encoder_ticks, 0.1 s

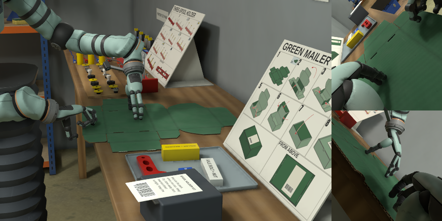R joints -22 17 -42 119 -30 -34 48, 289 -61 -5, 46 16 -87, 82 30 49, 29, tips 13 11 91, 14 68 91, 5 36 62. L joints 38 28 -45 85 89 -74 -22, 434 47 14, 0 0 -100, -10 99 0, 81, tips 13 10 103, 18 -89 104, 3 -89 105. Torso joints 350. Base. Camera 284 -1376 446, 16 94 -29, 99 -17 0
1793,2243,1575,3398,1710,1666,2598,29,13,11,91,14,68,91,5,36,62,2480,2364,1533,3021,3062,1202,1800,81,13,10,103,18,-89,104,3,-89,105,350,0,0,2048

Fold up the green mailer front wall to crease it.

1816,2243,1581,3386,1731,1658,2596,29,13,11,90,14,68,91,5,36,62,2478,2357,1528,3005,3056,1206,1792,81,13,10,103,18,-89,104,3,-89,105,350,0,0,2048
